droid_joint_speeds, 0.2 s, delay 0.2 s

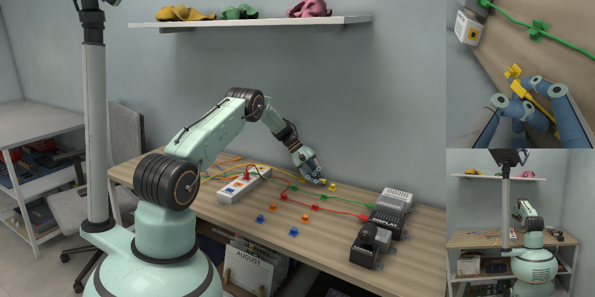R joints -3 58 58 -51 68 -60, 627 -141 27, 0 -71 -70, 1 70 -71, 19, tips 0 26 99, 13 1 146, -13 2 145. Torso joints 228. Base. Camera -485 -518 622, 73 57 -37, 60 -80 -3

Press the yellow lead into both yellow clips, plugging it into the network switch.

[0.23, -0.02, 0.01, -0.04, -0.15, -0.14, 0.96, 0.000, 0.000, 0.000, 0.000, 0.000, 0.000, 0.000, 0.000, 0.000, 0.000, 0.000, 0.000, 0.00]
